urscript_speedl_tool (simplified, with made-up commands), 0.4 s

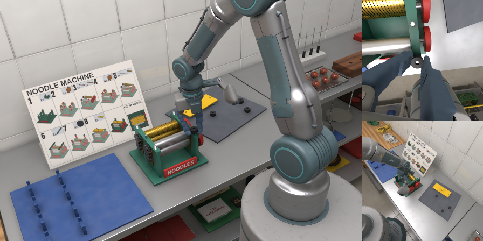R 14 785 1065, 8 100 2, 98 -9 16, 23. Base. Camera 928, -3 57 82, 100 5 0

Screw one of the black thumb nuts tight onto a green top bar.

speedl(in_tool([-0.023, -0.009, 0.000, 0.02, -0.19, 2.10]), a=5)
rq_move(254)
set_base([0.000, 0.000, 0.000])
